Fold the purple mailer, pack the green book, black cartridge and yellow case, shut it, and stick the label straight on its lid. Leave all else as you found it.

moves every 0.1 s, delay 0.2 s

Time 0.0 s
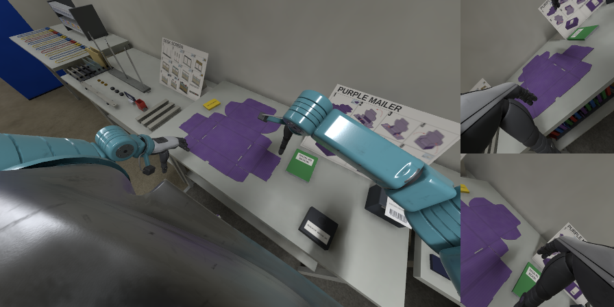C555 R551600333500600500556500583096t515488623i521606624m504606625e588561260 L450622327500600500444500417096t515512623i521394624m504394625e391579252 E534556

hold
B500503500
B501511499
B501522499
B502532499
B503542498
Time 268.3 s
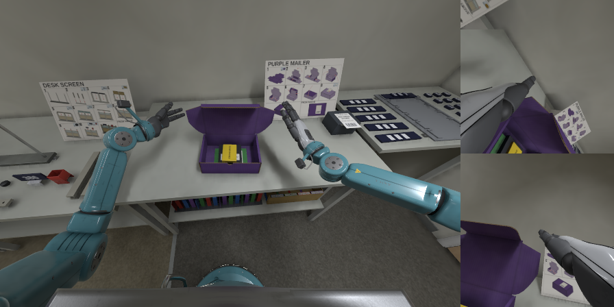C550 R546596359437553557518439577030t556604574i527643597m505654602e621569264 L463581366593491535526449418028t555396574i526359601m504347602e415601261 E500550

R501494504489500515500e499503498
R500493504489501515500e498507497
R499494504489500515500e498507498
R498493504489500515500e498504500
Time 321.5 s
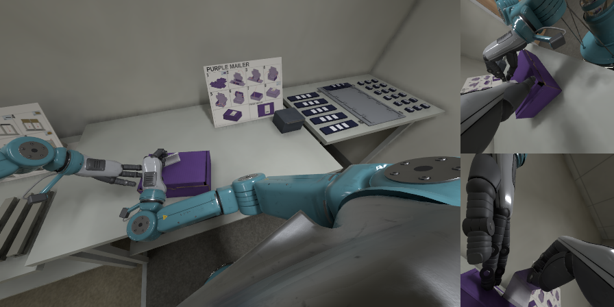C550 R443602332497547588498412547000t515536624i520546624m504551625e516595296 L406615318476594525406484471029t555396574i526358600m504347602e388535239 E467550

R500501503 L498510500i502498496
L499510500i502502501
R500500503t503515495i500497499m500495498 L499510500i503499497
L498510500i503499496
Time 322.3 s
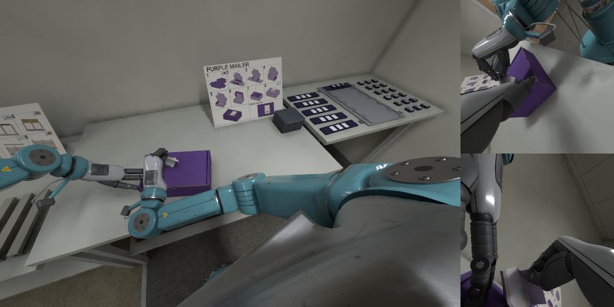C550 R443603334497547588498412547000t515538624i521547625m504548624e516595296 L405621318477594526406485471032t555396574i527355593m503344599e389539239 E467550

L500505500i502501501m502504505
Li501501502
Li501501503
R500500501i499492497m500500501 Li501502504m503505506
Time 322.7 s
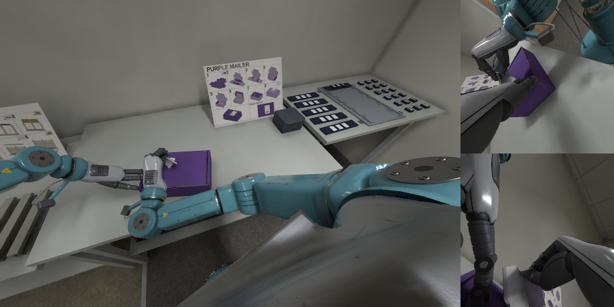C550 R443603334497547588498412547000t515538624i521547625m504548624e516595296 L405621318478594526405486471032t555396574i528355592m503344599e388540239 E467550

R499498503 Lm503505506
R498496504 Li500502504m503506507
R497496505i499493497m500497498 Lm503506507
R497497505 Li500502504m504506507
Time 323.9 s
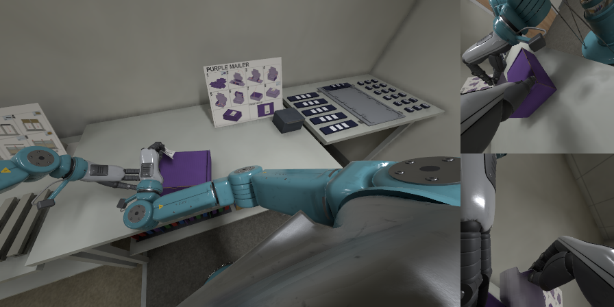C550 R440599338497547588498411547000t515538624i521547624m505548624e513591300 L405621318479594526405487471030t555396574i527356596m504346601e388540239 E467550

R497496504 Li499504504
R498496504
R498496504t505513495m500499500
R497496504
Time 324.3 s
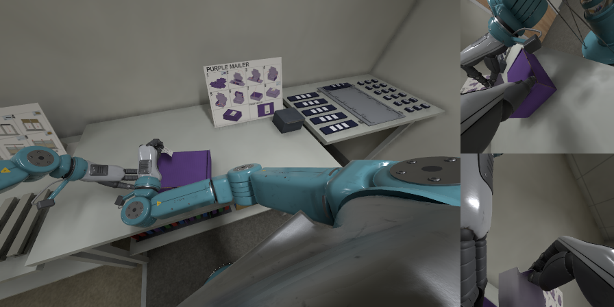C550 R439597339497547588498412547000t515538624i521547624m505548624e513590300 L405621318480594526405487471030t555396574i527357596m504346602e388540239 E467550

R497495503 Lm505506506
R497495503
R498495503 Li499503504m505506505
R498495502
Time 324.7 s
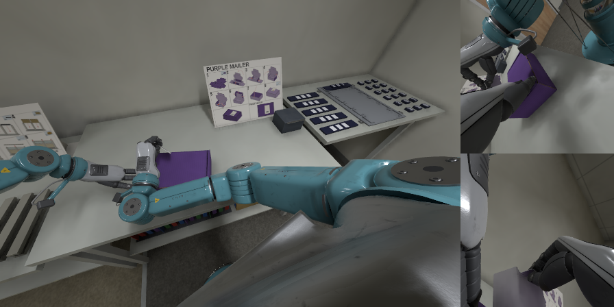C550 R438595340497547588498412547000t515538624i521547624m505548624e512589301 L405621318480594526405487471030t555396574i527357597m504347602e388540239 E467550

R499495501 Lm505506506
R499494501
R499494502e498494505
R499496502e497494505 Lm504507507
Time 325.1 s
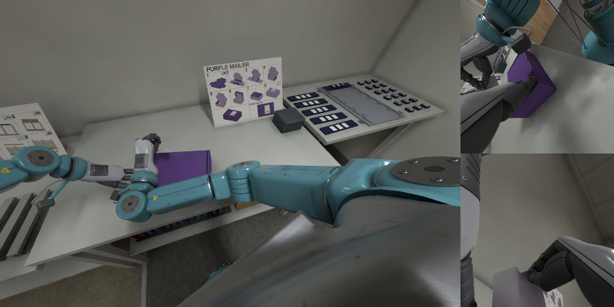C550 R438593341497547588498412547000t515538624i521547624m505548624e512588302 L405621318479594526405487471030t555396574i527356597m504347602e388540239 E467550

Re498497503 Lm504506507
hold
R500500500
Rm499500500
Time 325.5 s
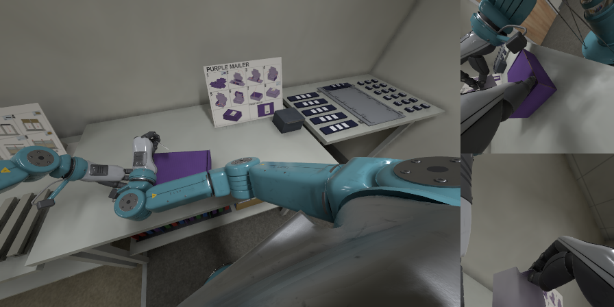C550 R438592341497547588498412547000t515538624i521547624m505548624e511587303 L405621318480594526405487471030t555396574i527356597m504347602e388540239 E467550

hold
Lm504506506
Li498503503
R499501502
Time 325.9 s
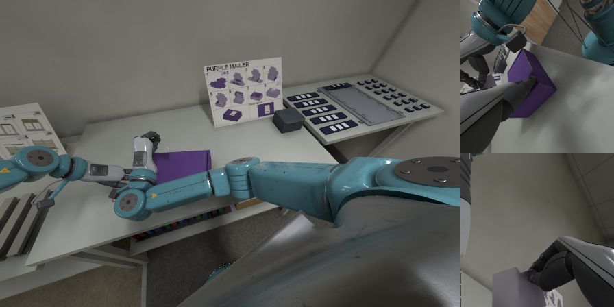C550 R438592341497547588498412547000t515538624i521547624m504548624e511587303 L405621318480594526405488471030t555396574i527356597m504347602e388540239 E467550

hold
R499501501
hold
hold
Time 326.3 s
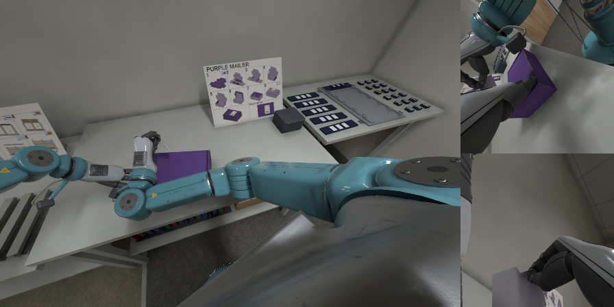C550 R438592341497547588498412547000t515538624i521547624m504548624e511587303 L405621318480594526405487471030t555396574i527357597m504347602e388540239 E467550

R503498498500503500500t505512496i500494498m501501501 L498497500
R508495496500505500500t504509497i500496498m500502501 L498487501m505505505
R510494494500505500500t503507498i500497499m501499499 L496481504
R511495493500504500500t502505499i499497499m500499499 L495480509500501503500i501499499m500501500
R512498492500503500500t502503499i499497499 L491484514500503502500i501498497m497496496
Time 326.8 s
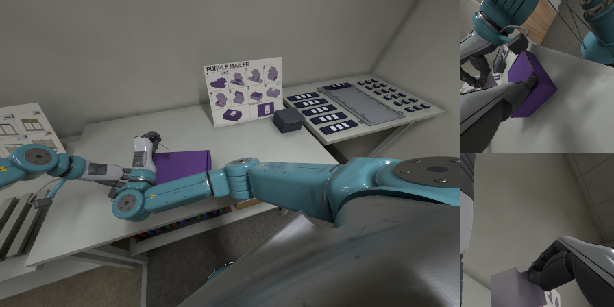C550 R440590340501547588500412547000t516539623i522548625m504549625e511587302 L405617318478594525405485471026t555396574i525359600m508351607e388537238 E467550

R512501491 L488489517500503501500m496495495
R511502491t501502499m500501500 L488492519499503500500i501498498
R511502490i500497499 L488491519500503500500m498498498
R511503490i500498499m501500500e508508497 L488492518500504500500
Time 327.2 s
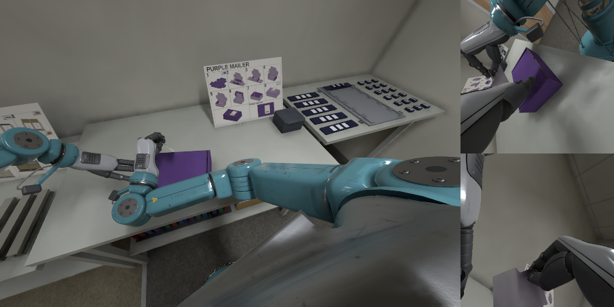C550 R445590336503547588502412547000t515538624i521548625m504548625e513588302 L401612324477594526405483474029t555396574i526358597m506348603e392537244 E467550

R510504491m500499500e508510494 L488493517500503500500
R506502495e505507495 L493496511500502500500
R503501498 L497498505
Rt502503499
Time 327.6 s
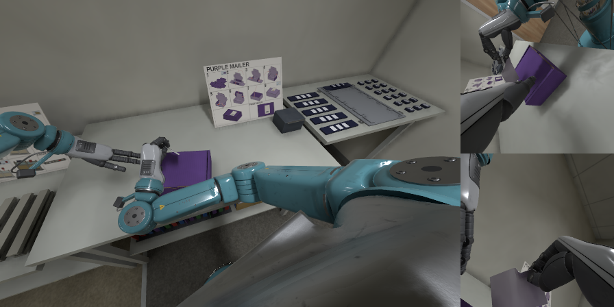C550 R449591333503547588502412547000t515537624i521547624m504549625e516592301 L396608331479594526404484479030t555396574i527356597m504346602e399541251 E467550

hold
Ri500501500
Rt501502500i500501500
R500502499t500501500
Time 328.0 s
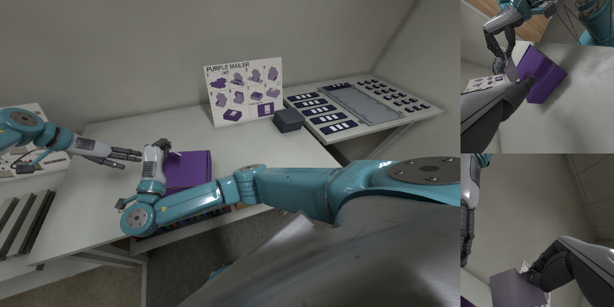C550 R449591332504547588502412547000t515536624i521546624m504548625e517592301 L396608332478594527404484479030t555396574i527356597m504346602e399541252 E467550

R500503499t500499500m500501500
R500504498t500499500i500503501m500502500
R500503498t501498500m500503500
R500503498t501498500i500505502m500504500
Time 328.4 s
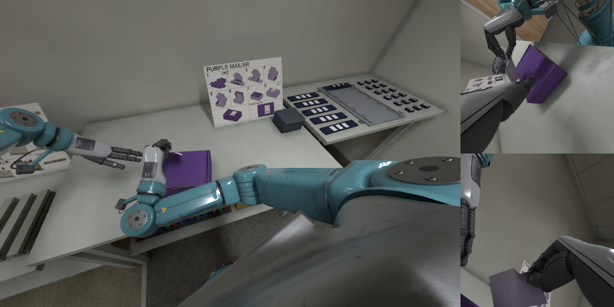C550 R449592332504547588502412547000t514534624i521545624m504549625e517592301 L396608332478594527404484479030t555396574i527356597m504346602e399541252 E467550

R500506498t501493500i501515502m500511501
R500512497t501492500i500516502
R500515495t500492499i500513501
R501516494t500495500i500505500m500503500
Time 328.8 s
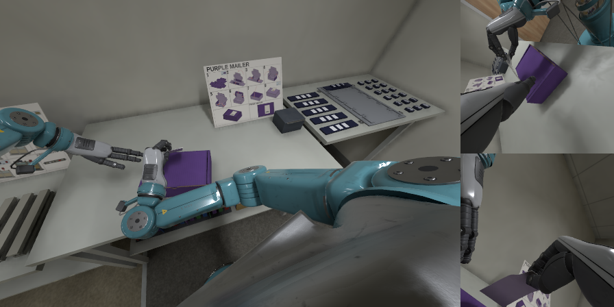C550 R449594331504547588502412547009t515530624i521553626m504556625e517593299 L396608332478594527404484479030t555396574i527356597m504346602e399541252 E467550

R501516493t500497500
R501516493
R500515492t500501500
R500515492
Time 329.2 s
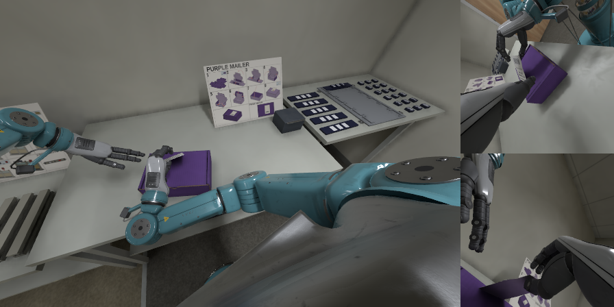C550 R450601329504547588502411546022t515524624i521561626m504561625e517596296 L396608332478594527404484479030t555396574i527356597m504346602e399541252 E467550

R500512494t500502500
R501507497t500502500
hold
Rt500502501
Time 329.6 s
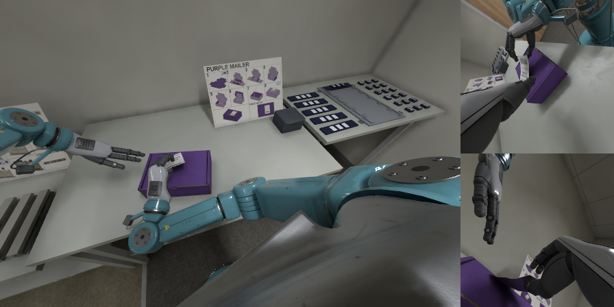C550 R450606326504546588502411546021t515525624i521561626m504561625e517597293 L396608332478594527404484479030t555396574i527356597m504346602e399541252 E467550

hold
hold
hold
R500499500
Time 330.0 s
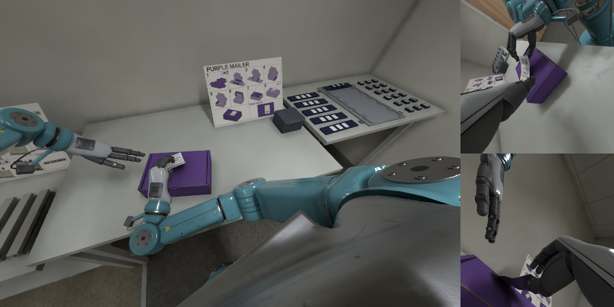C550 R450606326504547588502412547019t515527625i521561626m504561625e517597293 L396608332478594527404484479030t555396574i527356597m504346602e399541252 E467550

Rt499501499
hold
hold
hold
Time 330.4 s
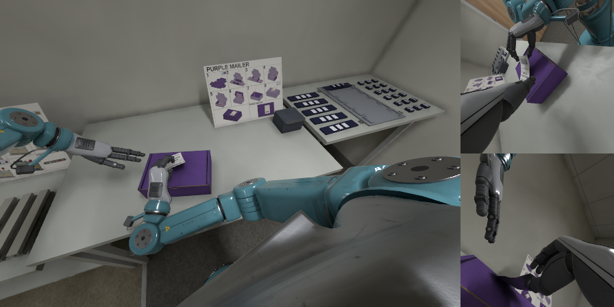C550 R450606326504547588502412547018t515528625i521561626m504561625e517597293 L396608332478594527404484479030t555396574i527356597m504346602e399541252 E467550

R500501499i500496500m500497500
R500502499i500493499m500495500
R500502499m500495500
R500502499i500494500m500495500
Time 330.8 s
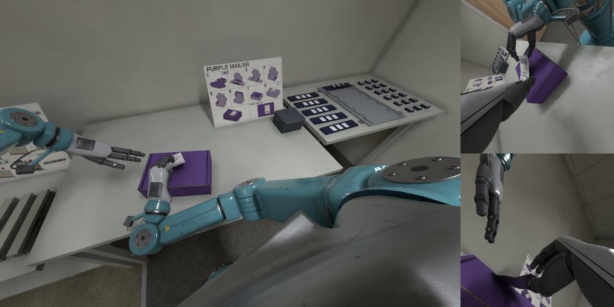C550 R450606326504547588502412547017t515528624i521559626m504560625e517597293 L396608332478594527404484479030t555396574i527356597m504346602e399541252 E467550

R500503499i500496500m500495500
Ri500496500m500495500
Rt501503500i500498499m500500499
Rt501504499i500499499m500501499
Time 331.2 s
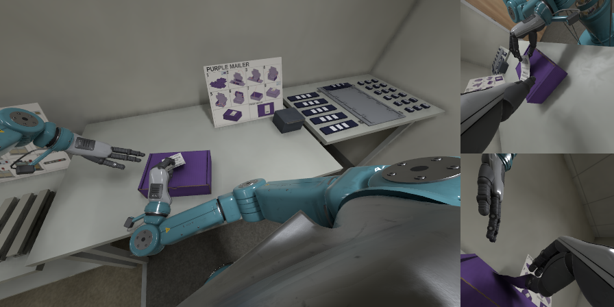C550 R450607325504547588502412547010t515528624i521552626m504554626e517598292 L396608332478594527404484479030t555396574i527356597m504346602e399541252 E467550

Rt501506499i500498499m500500499
hold
hold
R500501500
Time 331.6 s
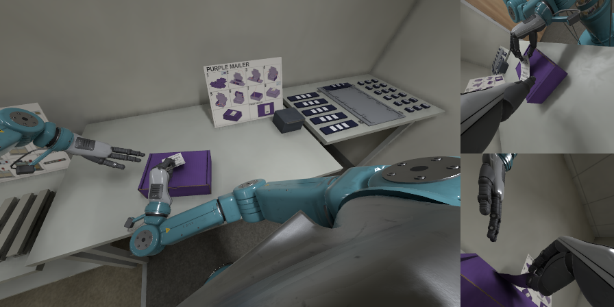C550 R450607325504547588502412547004t516532623i521550625m504553624e517598292 L396608332478594527404484479030t555396574i527356597m504346602e399541252 E467550

R501502499i500501500
R501503498t500499501i500505501m500504501
R501504498i500510501m500508501
R501505498t499498501i500511501m500508501
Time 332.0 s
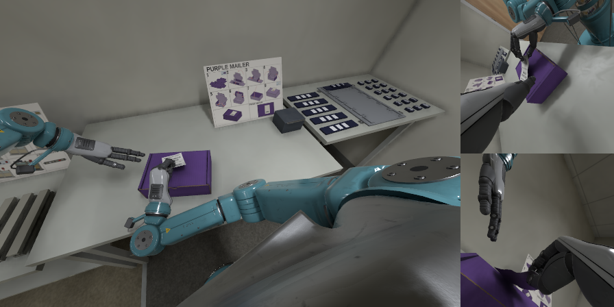C550 R450608325504547588502412547002t516534623i521549624m504552624e517598292 L396608332478594527404484479030t555396574i527356597m504346602e399541252 E467550

R501504498m500506500
hold
hold
hold
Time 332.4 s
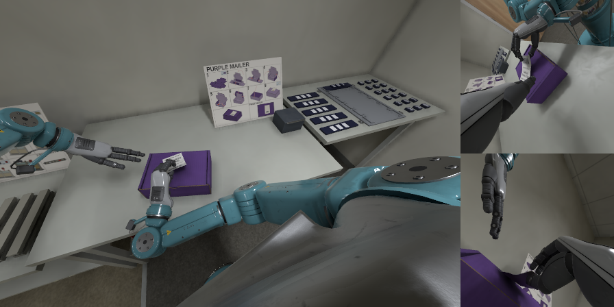C550 R451609324504547588502412547013t515532624i521560625m504561625e518598291 L396608332478594527404484479030t555396574i527356597m504346602e399541252 E467550

hold
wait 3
Rt500500501
hold
hold
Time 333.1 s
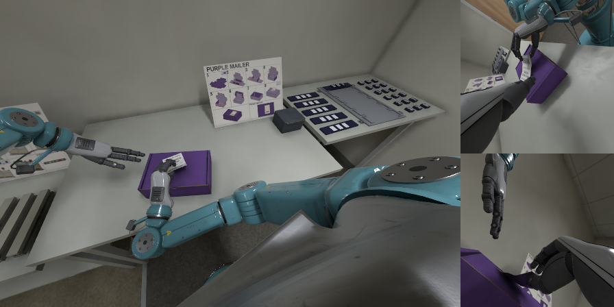C550 R451609324504547588502412547014t515532624i521561626m504562625e517598291 L396608332478594527404484479030t555396574i527356597m504346602e399541252 E467550

Rt501500500
hold
Rt501500499
hold
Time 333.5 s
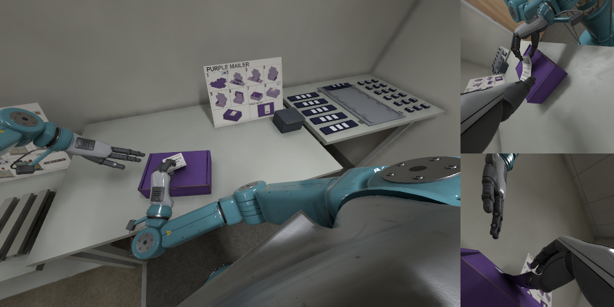C550 R451609324504547588502412547014t515532625i521561626m504562625e517598291 L396608332478594527404484479030t555396574i527356597m504346602e399541252 E467550

hold
hold
Rt499500500
hold
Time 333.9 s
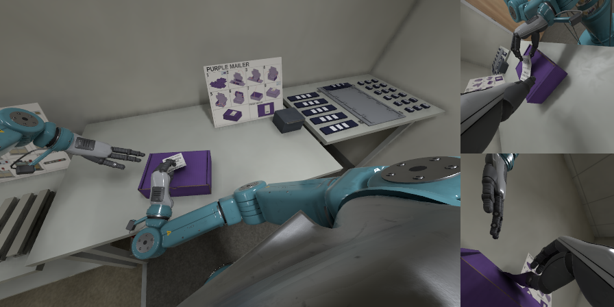C550 R451609324504547588502412547014t516532624i521561626m504562625e517598291 L396608332478594527404484479030t555396574i527356597m504346602e399541252 E467550

hold
Rt500501500
hold
hold
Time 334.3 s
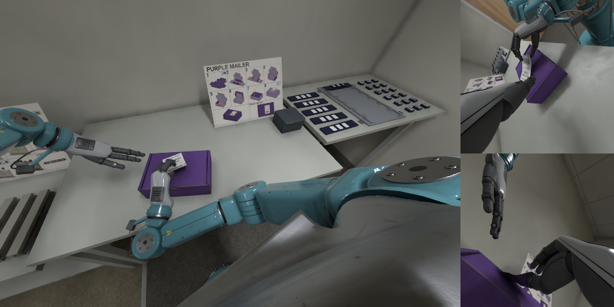C550 R451609324504547588502412547014t515532624i521561626m504562625e517598291 L396608332478594527404484479030t555396574i527356597m504346602e399541252 E467550

hold
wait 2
Rt500499500
hold
hold
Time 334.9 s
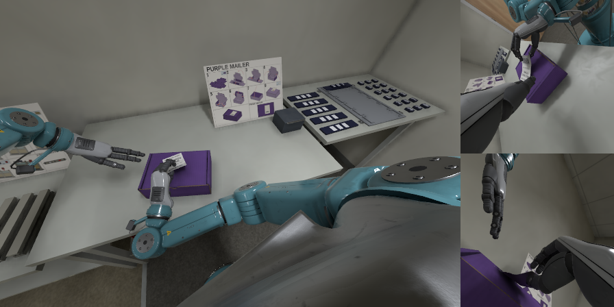C550 R451609324504547588502412547013t515533624i521561626m504562625e517598291 L396608332478594527404484479030t555396574i527356597m504346602e399541252 E467550

hold
hold
Rt500500501
hold
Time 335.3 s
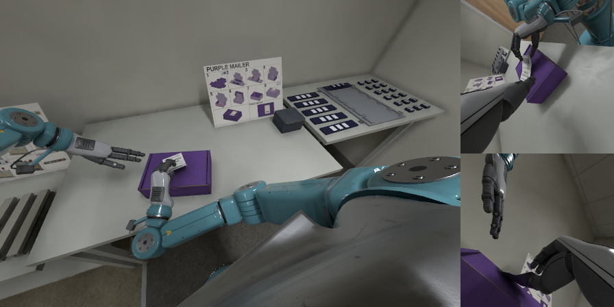C550 R451609324504547588502412547014t515532624i521561625m504562625e517598291 L396608332478594527404484479030t555396574i527356597m504346602e399541252 E467550

hold
hold
hold
Rt500500499
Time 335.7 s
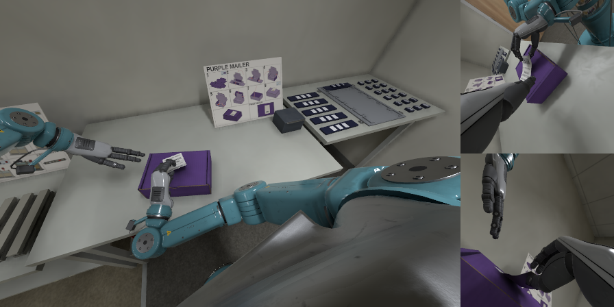C550 R451609324504547588502412547014t515532625i521561626m504562625e517598291 L396608332478594527404484479030t555396574i527356597m504346602e399541252 E467550

hold
hold
hold
hold
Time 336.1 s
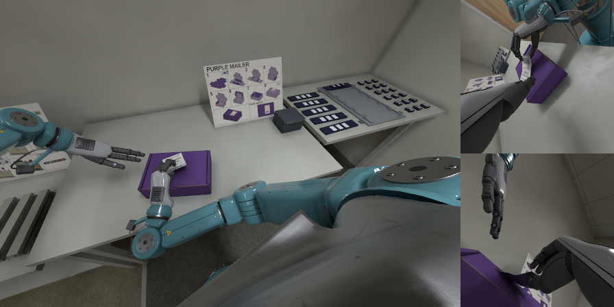C550 R451609324504547588502412547014t515532624i521561626m504562625e517598291 L396608332478594527404484479030t555396574i527356597m504346602e399541252 E467550

hold
hold
Rt500501500
hold
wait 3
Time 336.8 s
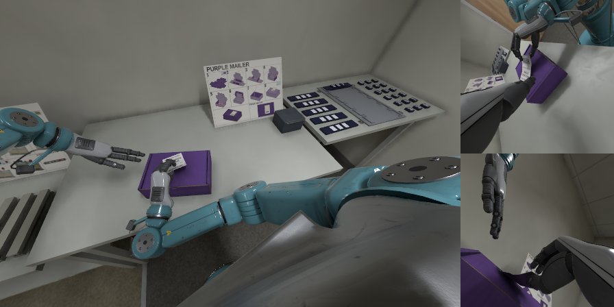C550 R451609324504547588502412547014t515533624i521561626m504562625e517598291 L396608332478594527404484479030t555396574i527356597m504346602e399541252 E467550

hold
Rt500499500
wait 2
R501500500500495500500
R502500500500489500500
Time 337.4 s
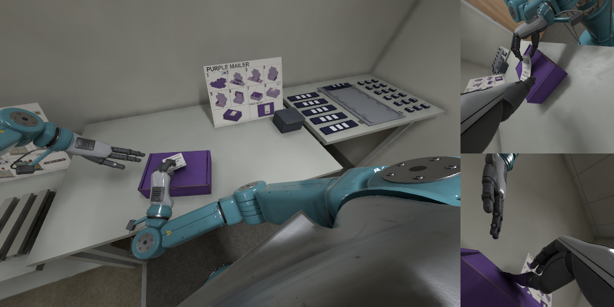C550 R451609324504547588502412547014t515532624i521561626m504562625e517598291 L396608332478594527404484479030t555396574i527356597m504346602e399541252 E467550

R503501501500485500500t501500501e527509510
R502501501500485500500e530511506
R502500501500485500500e529509505
R501499501500485500500
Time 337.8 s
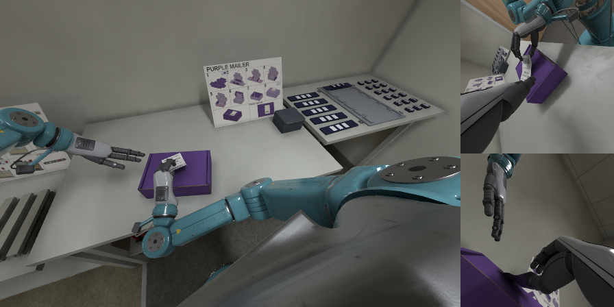C550 R451609324490547588495412547015t515532625i521561626m504562625e527601294 L396608332478594527404484479030t555396574i527356597m504346602e399541251 E467550

R502500501500486500500
R502500501500486501500t500500499
R502500501500485501500
R502500501500486500500t499500499
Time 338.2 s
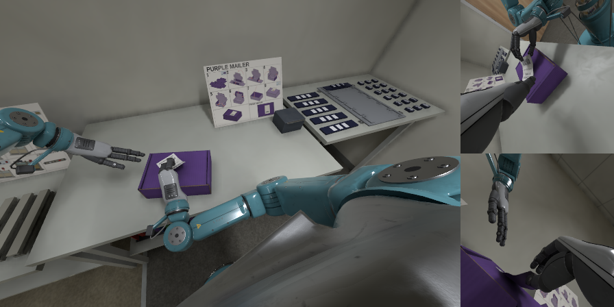C550 R451609325472547584485412545014t516532625i521561626m504562625e538602300 L396608332478594527404484479030t555396574i527356597m504346602e399541252 E467550

R501500501500491500500
hold
hold
hold
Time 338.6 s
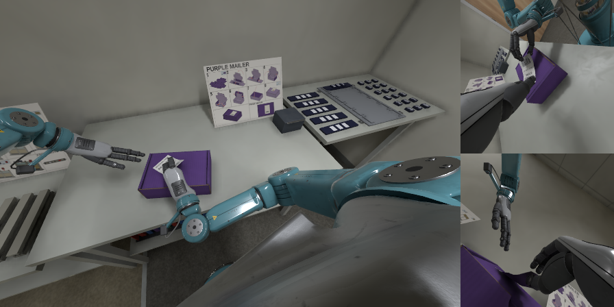C550 R451609325459547578479412542014t515532624i521561626m504562625e544600304 L396608332478594527404484479030t555396574i527356597m504346602e399541251 E467550

hold
R498492504t500499500i500495500m500495500 L500499494500495500500
R495485509501501500500 L501498489500490500500
R494482512501502500500i500494500 L501497486500488500500
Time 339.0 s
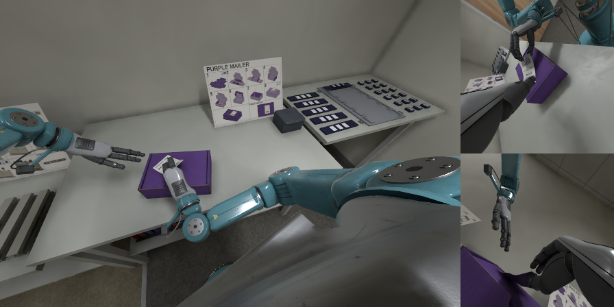C550 R450608325459547578479412542014t515532624i521561626m504561625e544600304 L396608331478594526404483477030t555396574i527356597m504346602e398540250 E467550

R493483512500504500500i500494500m500495500 L502498486500488500500
R493486513500506500500i500494500m500495500e486495503 L501498486500488500500
R493489512500507500500m500495500e484496502 L501498486500488500500e490481485
R494491512500508500500t500501500i500498499m500500499 L501498486500488500500
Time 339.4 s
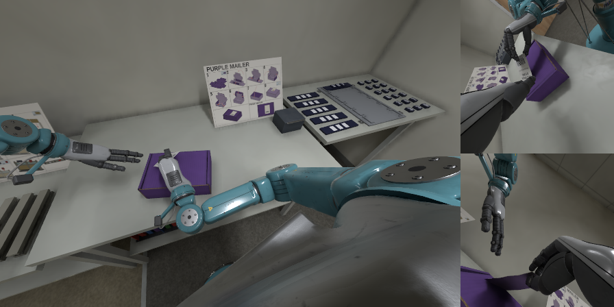C550 R448601330463546580481411542008t515531624i521553626m504554625e540598306 L396607325473594522410483460030t555396574i527356597m504346602e391534242 E467550

R494491512500508500500t501505499i500497498m500500499 L502498487500488499500
R494491512500508500500 L502498487500488499500
R493492511500508500500t501505499i500497499m500499500 L501498486500488500500e494488486
R493492512500508500500t500501500i500499500 L501498486500488500500e494490486
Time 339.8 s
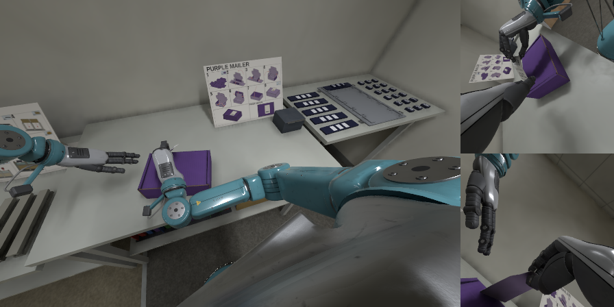C550 R446597335472546584486411544001t516535623i521549624m504553624e533597305 L397606319470594517418484445030t555396574i527356597m504346602e388526236 E467550

R493491512500507500500 L501497487500488500500e496489489
R494491512500507500500t500501500 L501498487500488500500e498488492
R494492511500507500500 L501498488500488500500e499487492
R496494506500505500500 L501498492e499493494
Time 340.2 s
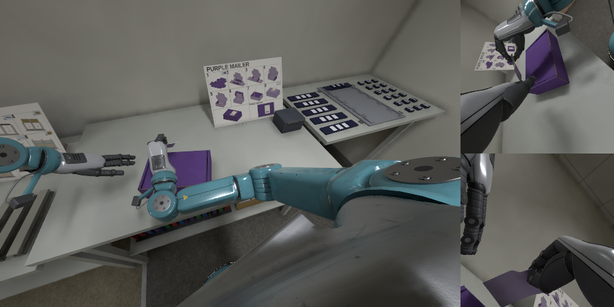C550 R443594341481546587491411546000t516535623i521548624m504552624e526595304 L397605314467594512429484432030t555396574i527356597m504346602e386521231 E467550

R498498502 Le500497499
L500500500
hold
Ri500499500
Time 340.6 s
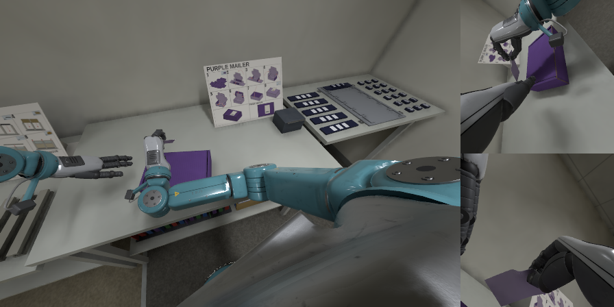C550 R442593342485546587493411546000t516536623i521549624m504552624e523594304 L397605312467594510433484428030t555396574i527356597m504346602e386519230 E467550

B500503497
B499510489
B499521477
B498532466
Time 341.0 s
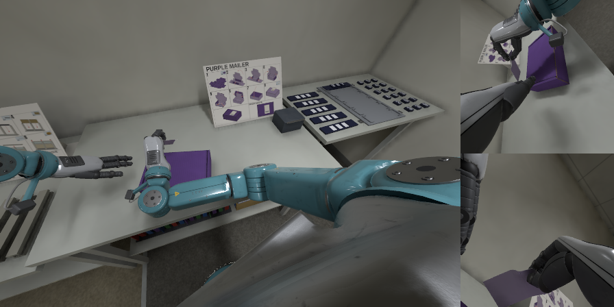C550 R442593342485547587493411546000t516536623i521548625m504552624e523594303 L397605311467594509433484428030t555396574i527356597m504346602e386519230 E467550

R499500499 B498542455
B498550446
B499557439
B499562433
